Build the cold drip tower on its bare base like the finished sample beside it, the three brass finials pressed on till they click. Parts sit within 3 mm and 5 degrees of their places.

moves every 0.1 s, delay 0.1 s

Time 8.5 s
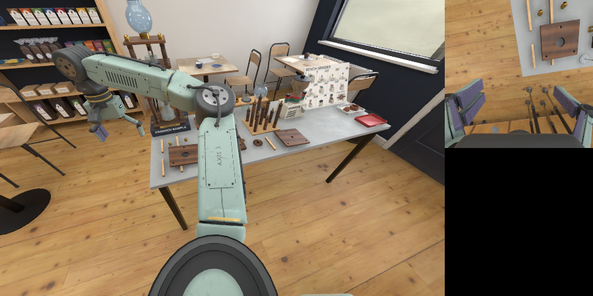C545 R409589355500600500599500513120e495547333 E492545

hold
B502499499
B507496497
B515491494
B524485491
B531481489
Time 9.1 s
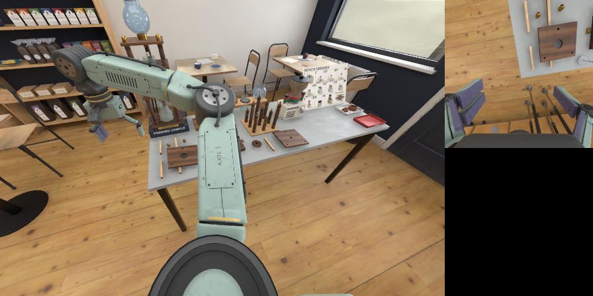C545 R409589355500600500599500513120e496547335 E492545

B538477486
B544473483
B550469481
B554466479
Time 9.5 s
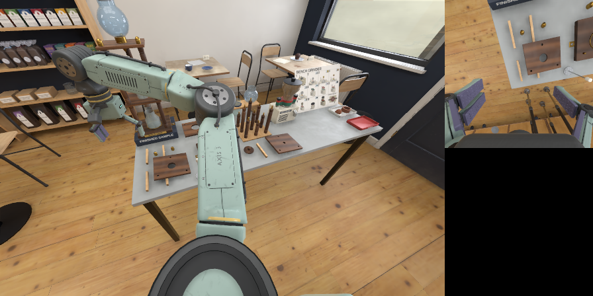C545 R409589355500600500599500513120e497547336 E492545

B557464478
B559463477
B562461477
B563460476
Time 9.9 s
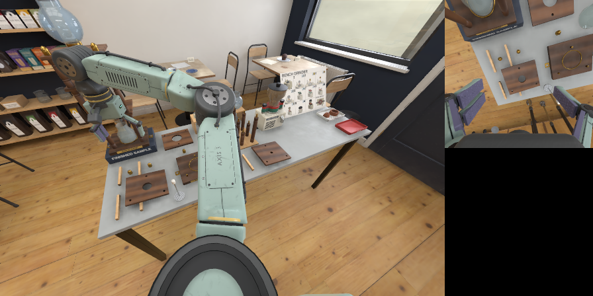C545 R409589355500600500599500513120e495547333 E492545

B563460476
B560462477
B558464477
B555466478
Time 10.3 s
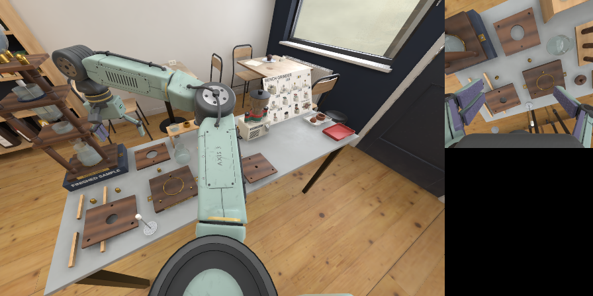C545 R409589355500600500599500513120e495547333 E492545

B552468480
B546471483
B541475485
B534479487
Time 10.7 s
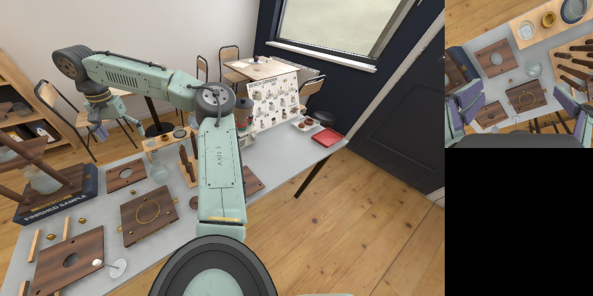C545 R409589355500600500599500513120e496547335 E492545

B528483489
B519488492
B512493495
hold
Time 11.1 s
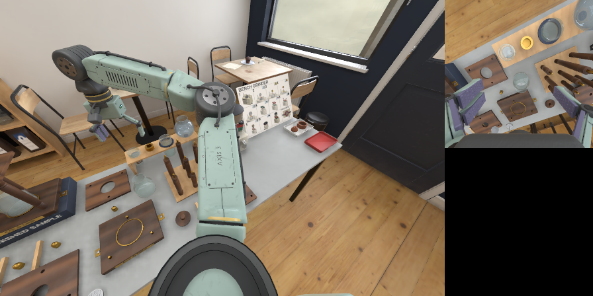C545 R409589355500600500599500513120e495547333 E492545

hold
hold
hold
hold
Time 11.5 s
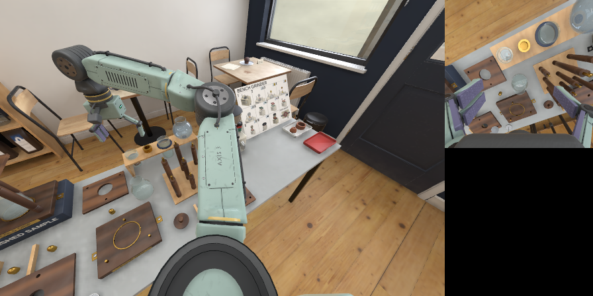C545 R409589355500600500599500513120e495547333 E492545

hold
hold
E504500
E521499
E551497
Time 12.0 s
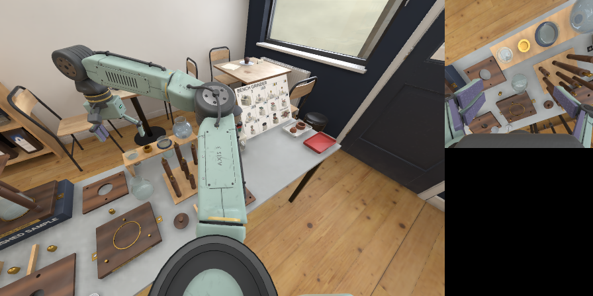C545 R409589355500600500599500513120e495547333 E492545

E587495
E617493
E636492
E640491
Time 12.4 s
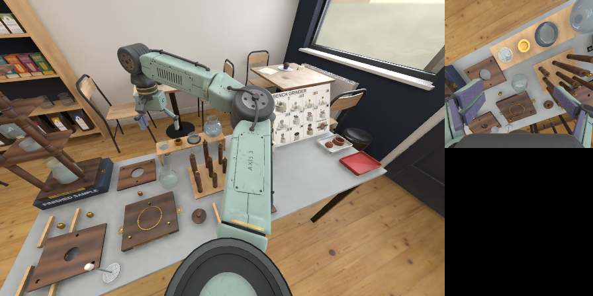C544 R448589375500600500599500485120e524547330 E509544

E631492
E606494
E571496
hold
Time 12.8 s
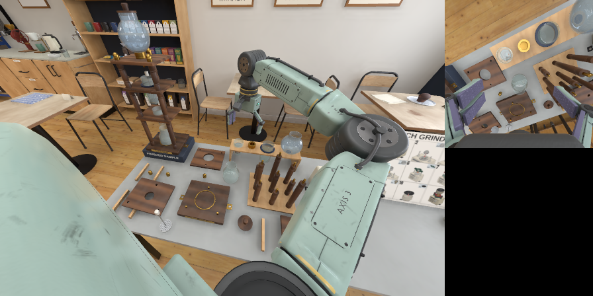C542 R538590379500600500573500432120e575548299 E543542

hold
hold
hold
hold
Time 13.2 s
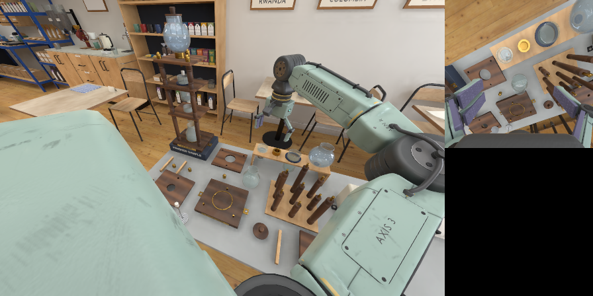C542 R551590375500600500567500426120e581548292 E548542

hold
R486503491498498501460
R471507482496496502460
R459510475494494503460e499502503
R455510472493494503460e498502504
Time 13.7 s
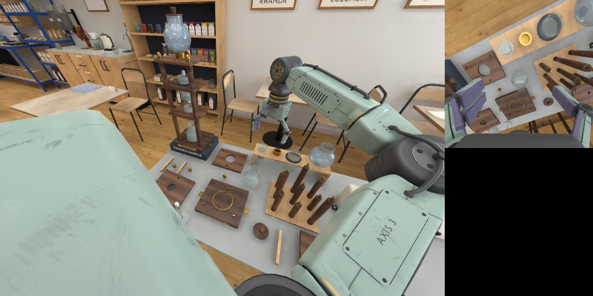C542 R543592370498600496570499428111e581549292 E548542

R452511470492494504460e496503507
R451511470492493504460
R452511470493493504460
R453511470493493504460e494507511
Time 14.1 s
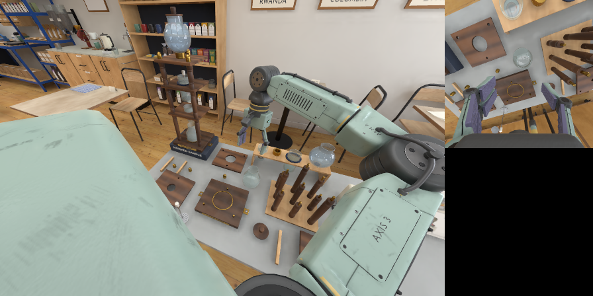C542 R524596358495599486576495436076e580551295 E548542

R453511470493493504466e491505513
R452511470493493504500e489506515
R451511469494494504500e489508516
R453511469494494504500e488508516
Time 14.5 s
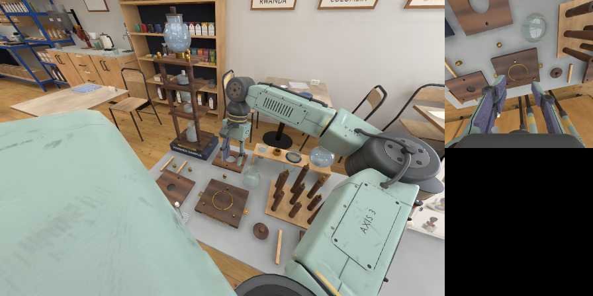C542 R507600347492597477582493443044e577552300 E548542

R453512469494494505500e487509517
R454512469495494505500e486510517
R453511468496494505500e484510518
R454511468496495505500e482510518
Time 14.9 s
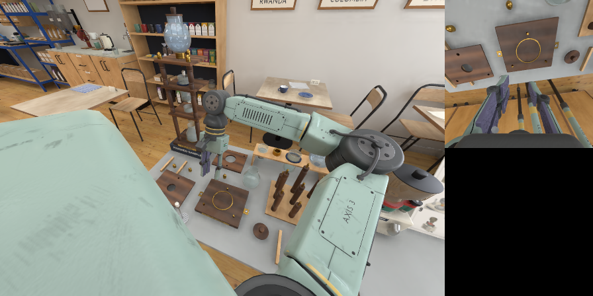C542 R487605334489595469587494451038e571556307 E548542

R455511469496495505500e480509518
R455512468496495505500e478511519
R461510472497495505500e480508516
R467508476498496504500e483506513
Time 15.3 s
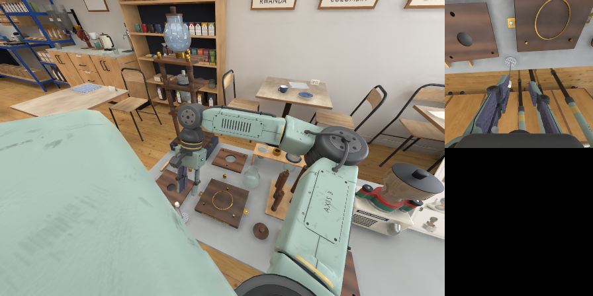C542 R466610320485592463591498459038e560560316 E548542

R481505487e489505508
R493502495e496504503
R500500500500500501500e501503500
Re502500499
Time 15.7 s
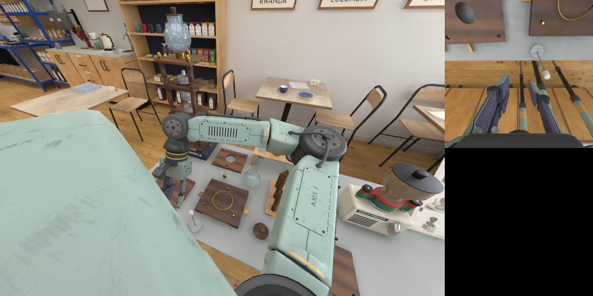C542 R460612315484591461592499461038e557561318 E548542

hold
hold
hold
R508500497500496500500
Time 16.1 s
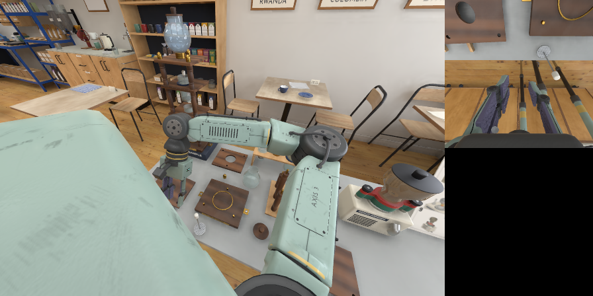C542 R460612315484591461592500461038e558561318 E548542

R516500492500491500500
R525500487500487500500
R529500484500484500500
R526500486500486500500
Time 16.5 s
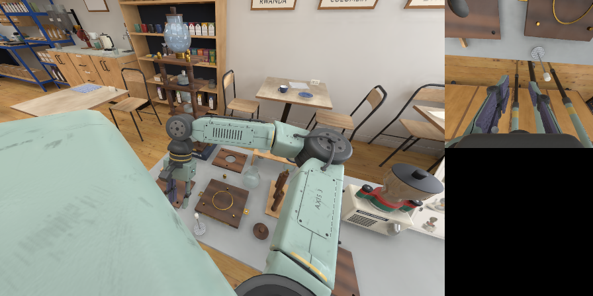C542 R467612311489591460597500474038e563563315 E548542

R519500490500490500500
R510500495500495499500
R503500499499498499500
hold
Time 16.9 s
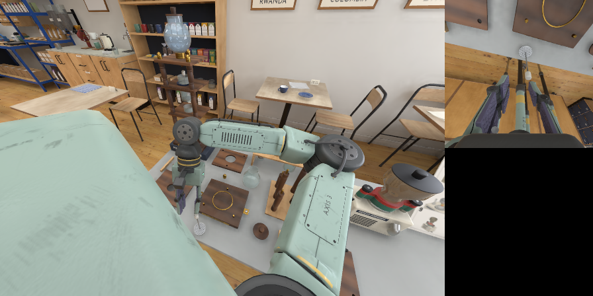C542 R474612307494591459599500486038e565564314 E548542

R500500500
hold
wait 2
R505500497
R510500495
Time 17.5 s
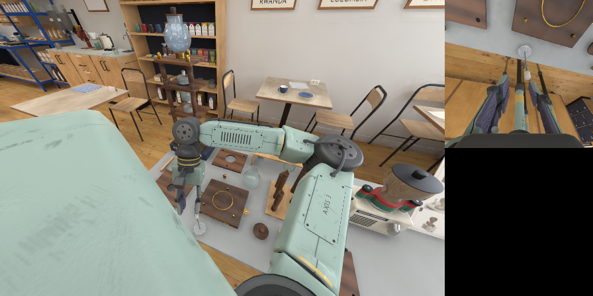C542 R474612307494591458599500486038e565564314 E548542

R511500494
R509500494e510497492
R505500496
hold
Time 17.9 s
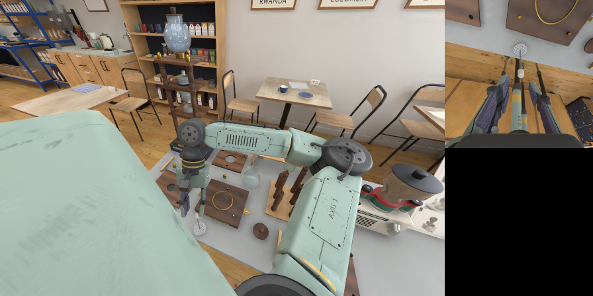C542 R478612305494591458599500486038e569564310 E548542

hold
hold
hold
R501508500
R500516501
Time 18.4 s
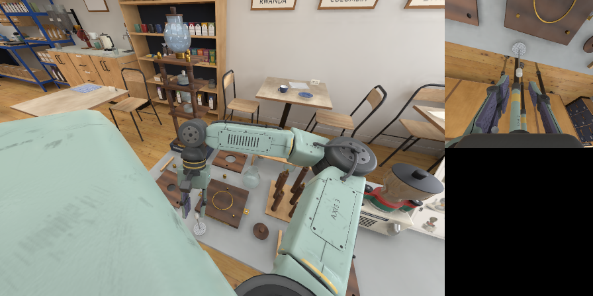C542 R478613305494591458599500486038e569564310 E548542

R500518500
R500513500501500500471
R500508500
R500504501
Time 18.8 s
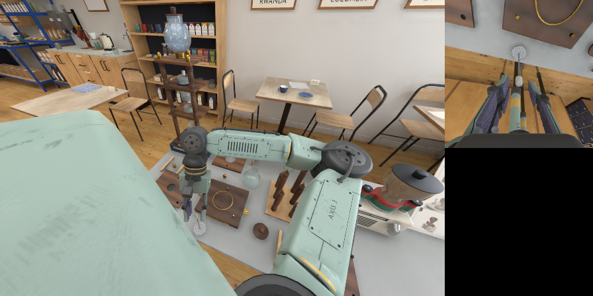C542 R478619305494591458599500486030e570567311 E548542

R500502500
hold
hold
hold
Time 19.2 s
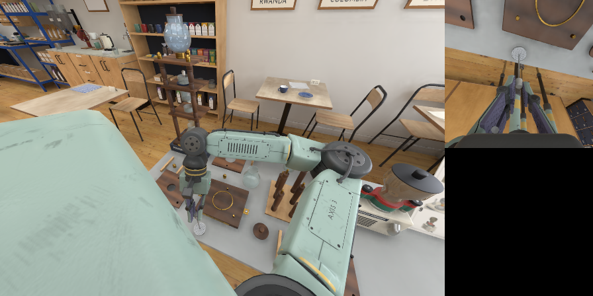C542 R478619305494591459599500486013e570567311 E548542

R503490502500502500495
R508481505500505500500
R522478514501513500500
R537480522501521500500
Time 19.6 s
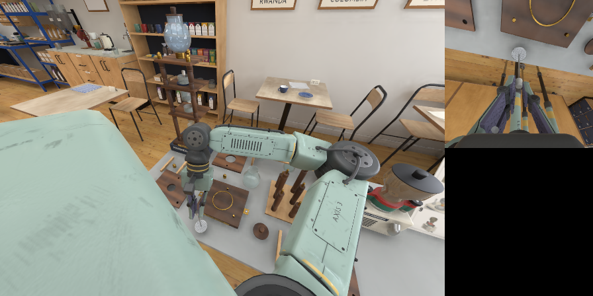C542 R482613307491591460598500478013e574565307 E548542

R546481526501525499500e539489454
R547482525500525498500
R546483524500525498500
R548483525499526499500
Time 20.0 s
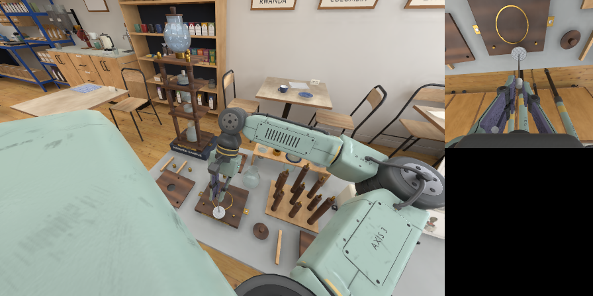C542 R501605318478592466583499445013e588561288 E548542

R548483524499526499500
R548483525499525499500
R547483525500525499500e511489468
R548483526501526499500
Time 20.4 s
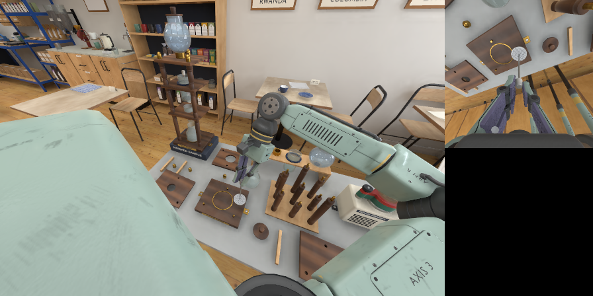C542 R521598328468591475558498418013e595559273 E548542

R547484526502526500500
R547484526503526501500
R549485527504527502500e506495473
R549485527504528502500e504493475
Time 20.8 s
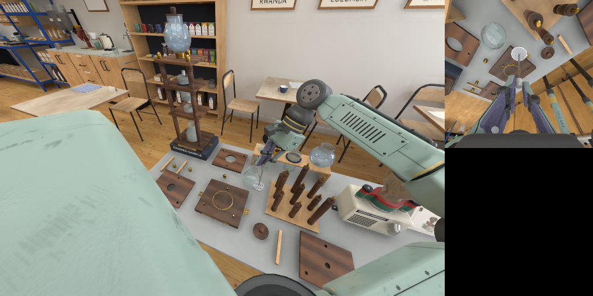C542 R541592339460591492524502403013e598557262 E548542

R550486525503529502500
R549487524503528502500
R551489522502528502500
R552490520500528501500e500493488
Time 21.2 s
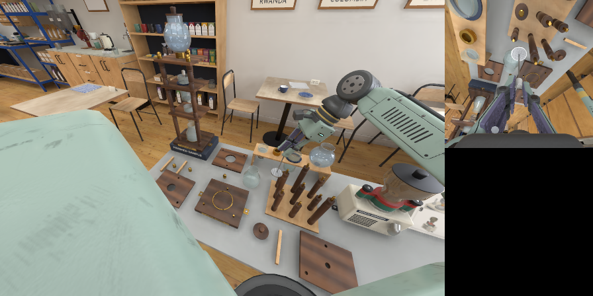C542 R561586349457590512484505401013e599555255 E548542

R554492518498529501500e498489491
R551494516498527500500e497488496
R545496512497523499500
R536497508497518499500
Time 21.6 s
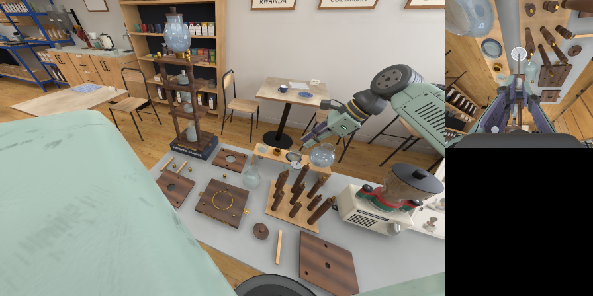C542 R583583355463590524448502415013e598551253 E548542

R522499504497511499500
R511500502498506499500
R503499501
hold
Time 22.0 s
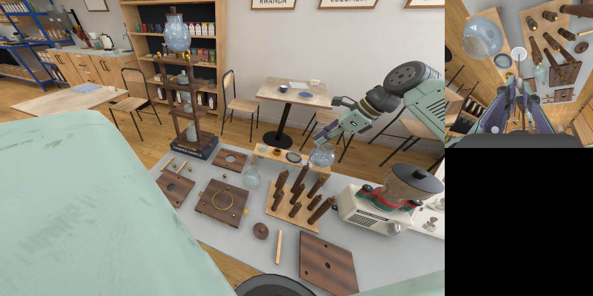C542 R589583356467591525439500421013e598550254 E548542

hold
hold
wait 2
R498500512
R497500525
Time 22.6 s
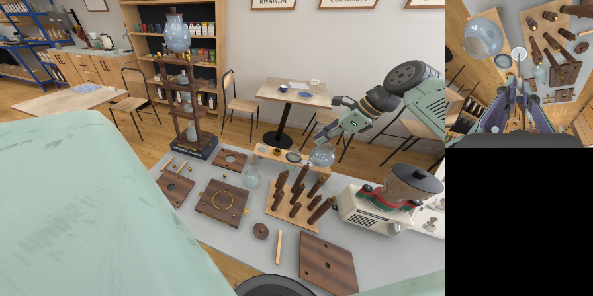C541 R589583358467591525439500421013e597550256 E548542

R496501536500500500500
R496501539e489498536
R495501538501501500500
R496501532
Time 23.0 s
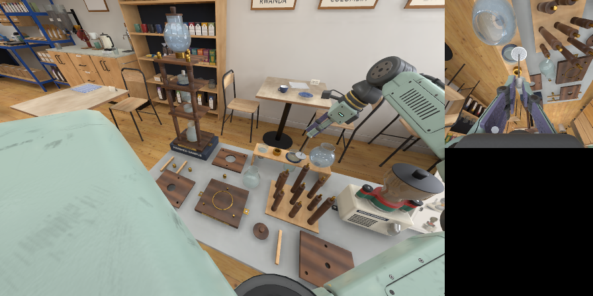C542 R587583371466591525439499421013e595550267 E548542

R498506520
R500510508
R500512502
R500512500
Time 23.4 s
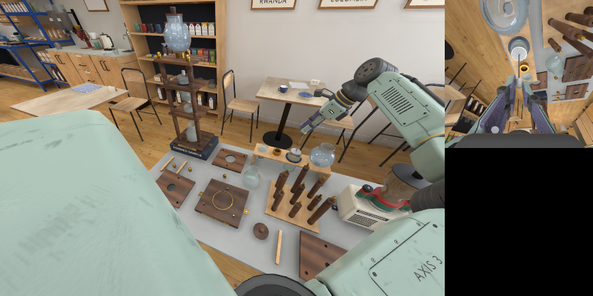C542 R586586378467591526439500421013e592552276 E548542

R500517500
R500522499
R500526500e505511496
R500528500e504509496
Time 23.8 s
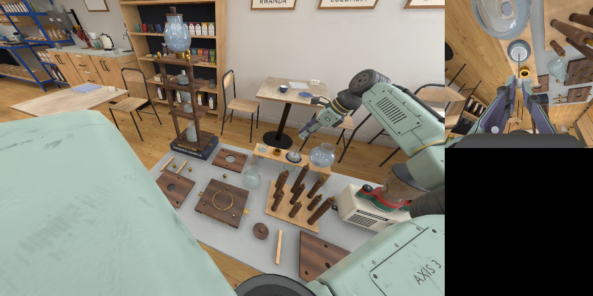C542 R586595378467591526439500421013e594556274 E548542

R500528500
R500528499
R501528500
R500527500
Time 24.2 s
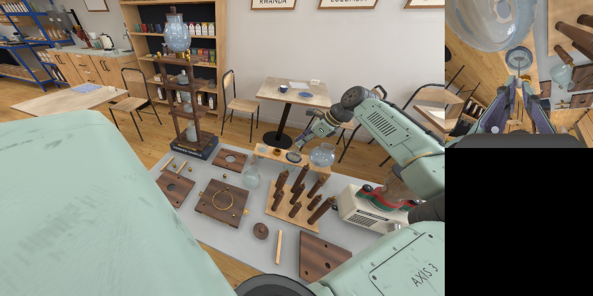C542 R586605378467591526439500421013e595560273 E548542

R500522500
R500515500
R500507500
hold
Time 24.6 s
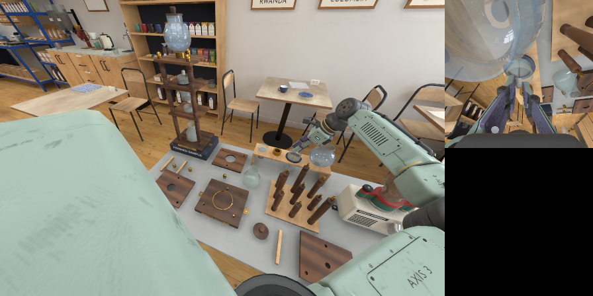C542 R587614378467591526439500421013e596565273 E548542

hold
hold
R500501500500500500515
hold
hold
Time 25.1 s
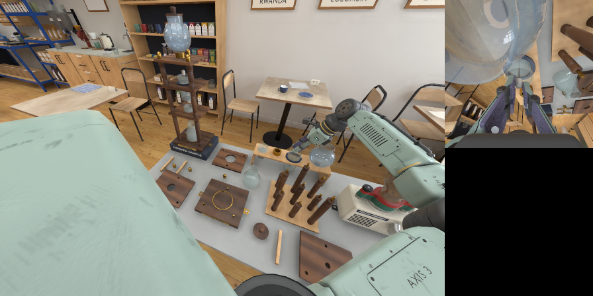C542 R586614378467591526439500421018e597565272 E548542

hold
hold
hold
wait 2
R500486500
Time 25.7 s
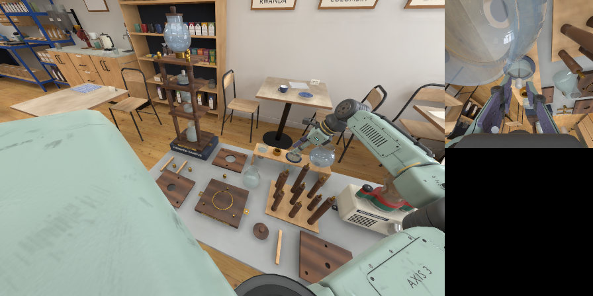C542 R586614378467591526439500421028e597565272 E548542

R497475500500497500540e496485504
R480479503498488496540
R461494506496477493540
R449506509496470491540
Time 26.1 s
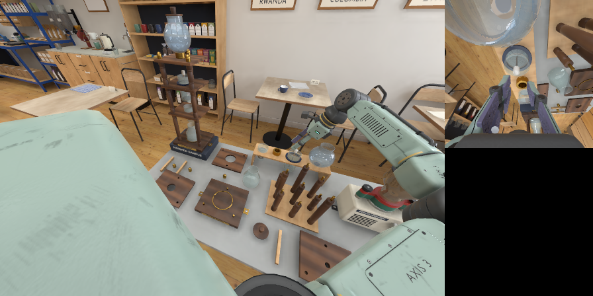C541 R579607379468593518452501412039e593560278 E548542

R447510508497468490534
R448511505497468489500e480494532
R450512501498468489500e481492527
R454513486499467489500e490492512
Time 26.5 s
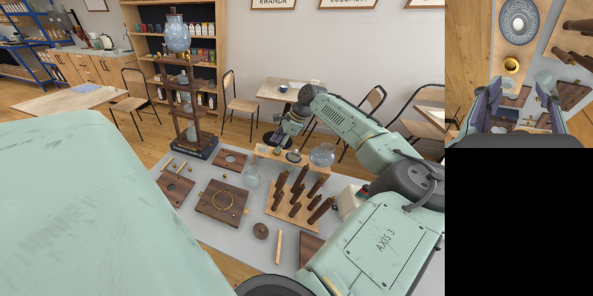C542 R557612381478598501497501400073e585559291 E548542

R462514470501468490500e501494496
R465515462503468490500e507494487
R465517461504469490500e506494488
R468517466503473492500
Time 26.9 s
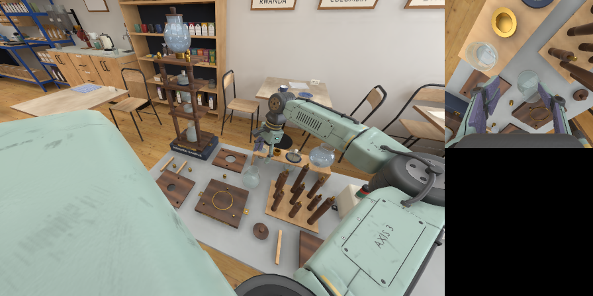C542 R542618368494600498541501409073e587556288 E548542

R473517470503476493500
R485510483502486497500
R494504493
hold
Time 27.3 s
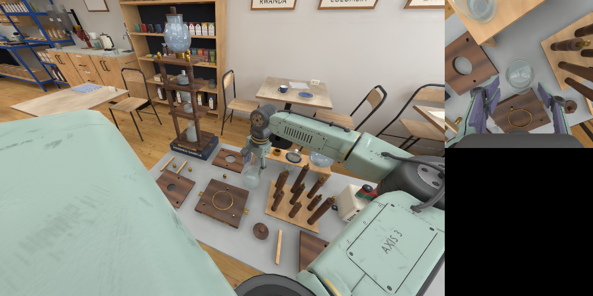C542 R534623360500600501561501421073e588556287 E548542

R500500501
hold
hold
hold
R501508500
